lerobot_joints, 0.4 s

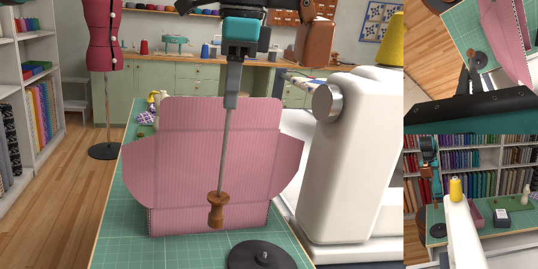R joints 1 -5 83 0 102 10, 586 -9 370, 0 0 -100, 19 98 0, 7. Camera 472 -449 487, 15 92 -37, 99 -13 8
{"j1.pos": 1.0, "j2.pos": -4.7, "j3.pos": 82.6, "j4.pos": 0.0, "j5.pos": 102.1, "j6.pos": 10.0, "grip.pos": 7}

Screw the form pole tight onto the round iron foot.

{"j1.pos": 0.4, "j2.pos": 3.8, "j3.pos": 77.9, "j4.pos": 0.0, "j5.pos": 98.1, "j6.pos": 10.5, "grip.pos": 0}
